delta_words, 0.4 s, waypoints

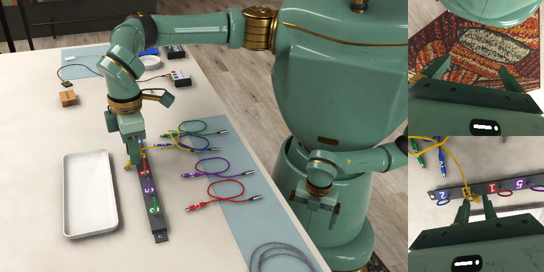R -155 541 685, 1 100 1, 35 0 -94, 29. L 320 886 812, 0 100 0, 92 0 -39, 110. Camera 1379, 0 58 81, 100 0 0

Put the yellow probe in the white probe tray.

R left 11 down 16 near 6 ccw 6 tipleft 1 close 3 L right 0
